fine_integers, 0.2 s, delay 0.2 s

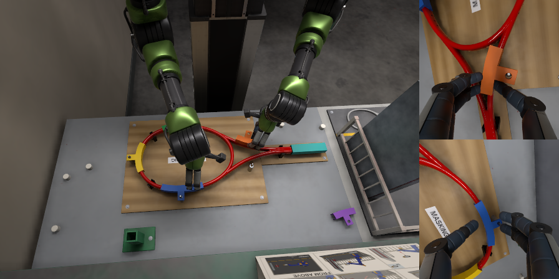R 395 -134 117, 30 -4 -95, 94 -17 30, 34, tips 0 -26 145, 12 25 146, -12 25 147. L 258 78 73, 20 -28 -94, -93 24 -27, 17, tips 0 15 145, 12 -19 147, -12 -18 146. Base. Camera 630 -123 825, -46 5 -89, 7 100 2
39517,-13385,11722,22246,18659,3025,3397,0,-2621,14513,1152,2469,14628,-1152,2503,14678,25760,7805,7334,18476,-24705,5459,1657,0,1521,14469,1152,-1856,14662,-1151,-1835,14622,0,0,0

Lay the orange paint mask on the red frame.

39515,-13376,11725,22242,18658,3015,3399,0,-2629,14508,1152,2510,14625,-1151,2541,14672,25819,7692,4884,18444,-24674,5434,159,0,846,14253,1152,-1184,14475,-1152,-1273,14506,1,6,-1
